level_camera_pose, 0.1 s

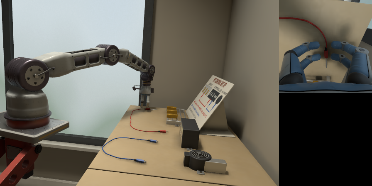R 56 385 1520, -2 100 -1, 0 1 100, 26, tips 18 -21 131, 18 21 131, -18 21 131, -18 -21 131. Base. Camera 403, 1 19 98, 100 -6 0
R514596630498600499500501600026t500500500i500500500m500500500r500500500 B500500500

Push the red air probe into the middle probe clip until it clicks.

R515600631498600500500500600027
